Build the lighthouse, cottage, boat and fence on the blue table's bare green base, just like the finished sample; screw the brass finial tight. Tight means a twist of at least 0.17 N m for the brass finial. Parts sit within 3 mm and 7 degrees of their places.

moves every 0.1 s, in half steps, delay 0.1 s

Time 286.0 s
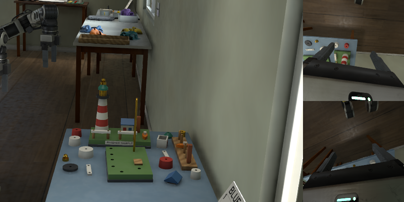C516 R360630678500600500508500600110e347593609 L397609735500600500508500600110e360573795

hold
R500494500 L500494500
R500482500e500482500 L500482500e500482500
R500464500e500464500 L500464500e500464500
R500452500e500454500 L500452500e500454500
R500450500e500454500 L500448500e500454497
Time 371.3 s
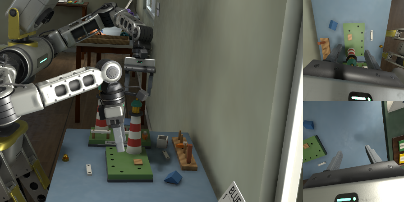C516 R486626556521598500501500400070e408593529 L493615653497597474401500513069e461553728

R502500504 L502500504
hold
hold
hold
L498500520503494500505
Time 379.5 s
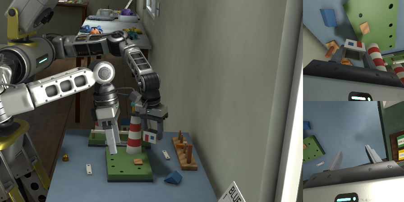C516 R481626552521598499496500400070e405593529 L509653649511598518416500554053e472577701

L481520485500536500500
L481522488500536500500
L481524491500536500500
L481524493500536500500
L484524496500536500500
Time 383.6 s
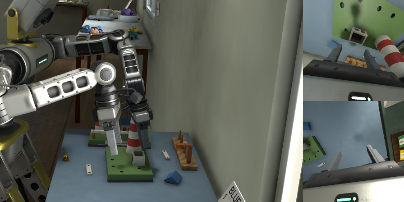C516 R483627554521598499495500400078e407594529 L503655644520598505473501596068e472575706

R545544574500514497500 L531406538499470501500
R550542581500514497500 L524408550499470501500
R551540585500514497500 L515410559500468503500
R551540585498512496500 L513414565500468503500
R551540585498510493500 L507420571497468503500
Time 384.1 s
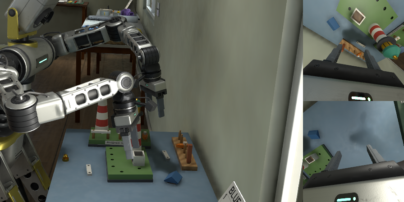C516 R495638574522598496482500402078e424600538 L511629655516598510447500585068e469563713

R553538584498510493500 L503424578497468503500
R553538584498510493500 L498430584497468503500e474466556
R554540585498508493500 L495438586497468503500e472470559
R553544584498508493500 L491448594499468504500e470480563
R553546581498506490500 L490462601499466504500e468488569
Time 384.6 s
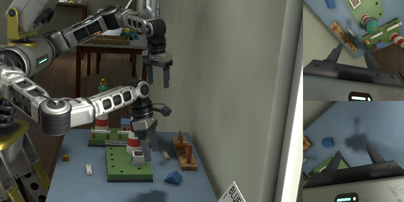C516 R510649597527596492473500404078e441606555 L512608677510599511424501564068e463554729

R551552577497504489500 L487478604496466504500e465498574
R548556574497504489500 L485492605494466503500e463506576
R547560570497504489500 L484512604494466503500
R545564563497502489500 L482528599494468503500
R538558550497500489500 L482544594494466503500
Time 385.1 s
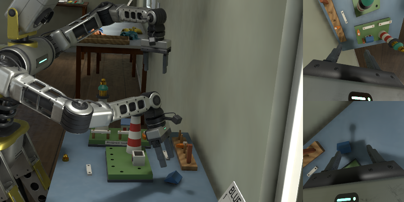C516 R524664618535593488468500405078e452612576 L508604705504600509407500537068e453554749

R528542535497500492500 L482556588493466502500
R516526518498500496500 L483564581493466502500
R506512506 L486568572493468502500
L489560558494472500500e471530536
R501500499 L492544543496480499500
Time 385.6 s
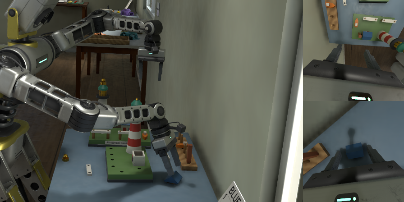C516 R530674627539591486468500405078e454616588 L504619729500600502400500505068e443566767

L496526524497488500500
R500500500 L499512510
hold
hold
hold
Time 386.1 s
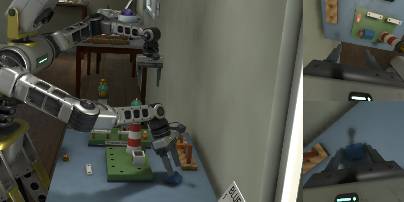C516 R531674627540591486468500405078e454616588 L503626735500600500400500495068e440569770

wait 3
R500516500
R500530500
R500536500
R500530500
R499518501
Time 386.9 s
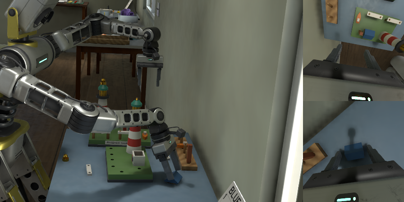C516 R531678626540591486468500405078e453618590 L503626735500600500400500495068e440569770

hold
hold
R500500500
R500500500501500499460
R500500500501500499460
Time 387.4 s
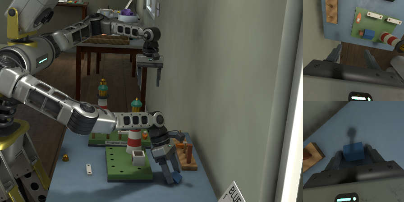C516 R531681627540591486468500405078e453618590 L503626735500600500400500495068e440569770

R499500499500500500460
R500500500500500500490
R500498500500498500490
R499482501500496500490
R493462504500492500500
R481444515500484500500
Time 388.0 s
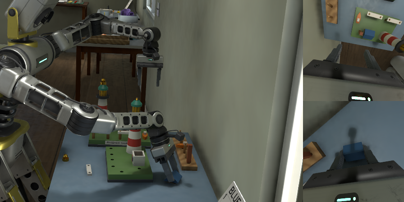C516 R530681627540591487469500405057e453618589 L503626735500600500400500495068e440569770

R464432526500476500500
R447430535499474501500
R436436541499472501500
R425448544499472501500
R419462544501474501500
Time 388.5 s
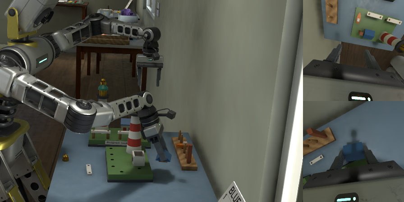C516 R521664633542590495487500401057e452613579 L503626735500600500400500495068e440569770

R417484543501476501500
R424506538499478501500
R448522525499484501500
R473528513500490500500
R490520504
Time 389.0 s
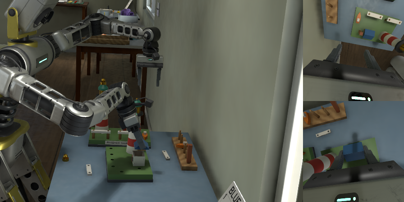C516 R500660645542591504511500401057e450614575 L503626735500600500400500495068e440569770

hold
R500500500
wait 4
R500506500
R499512501501500501500
R499514501
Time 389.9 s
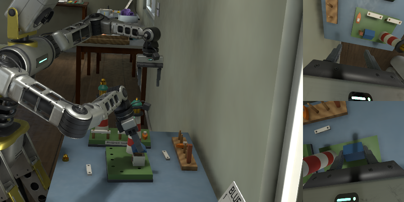C516 R498663645542591505513500401057e450616575 L503626735500600500400500495068e440569770

R500512500
R500512500
R500512500
R500508500
hold
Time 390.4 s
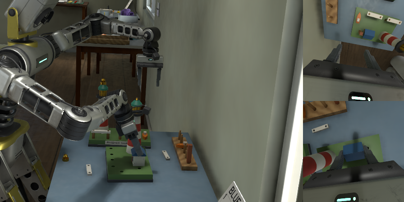C516 R498666645542591506513500401057e449618575 L503626735500600500400500495068e440569770

hold
R500504500499500501515
hold
hold
hold
R500490500
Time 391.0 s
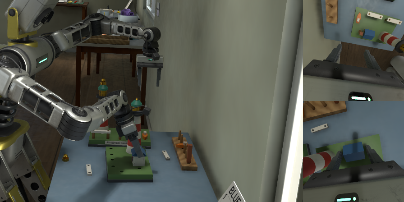C516 R498667645541591505513500401072e449618575 L503626735500600500400500495068e440569770

R500472500
R506456500
R514444500501500499500
R538446501501502496500
R572460503501504493500
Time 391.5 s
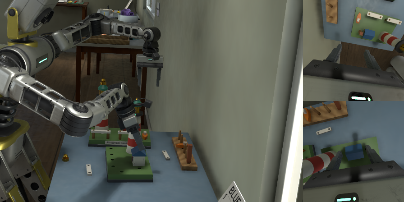C516 R499660645542591505513500401072e451614575 L503626735500600500400500495068e440569770

R595480513501504490500
R600496526501504487500
R597504535501504482500
R597512537502502477500
R594518538504500473500
